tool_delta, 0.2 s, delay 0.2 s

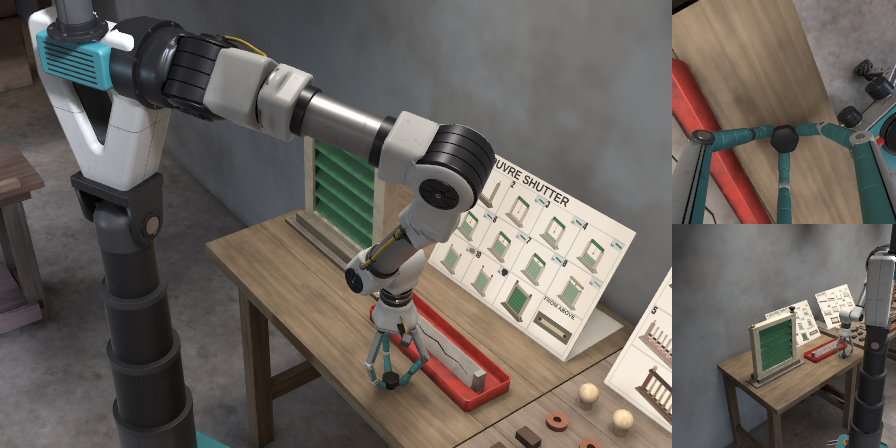R 114 1184 1203, 0 100 0, -94 0 33, 31, tips 0 -21 199, 20 11 199, -18 11 200. Base. Camera 1206, 0 56 83, 100 0 0

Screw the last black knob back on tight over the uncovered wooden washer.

R500500500500500500483t500519493i476486490m523486490 B500500500
